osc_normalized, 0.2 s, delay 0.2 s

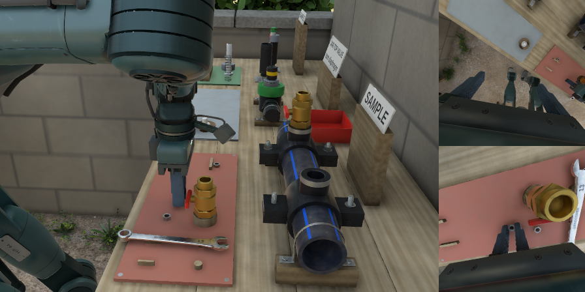R 363 -146 15, 1 1 -100, -35 -94 -1, 14. L 415 205 263, 0 0 -100, 0 -100 0, 110. Base. Camera 236 -776 413, 27 86 -42, 95 -30 1

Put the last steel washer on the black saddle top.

[0.087, -0.097, 0.250, 0.000, 0.000, 0.000, 1.00, 0.000, 0.000, 0.000, 0.000, 0.000, 0.000, -1.00, 0.000, 0.000, 0.000]
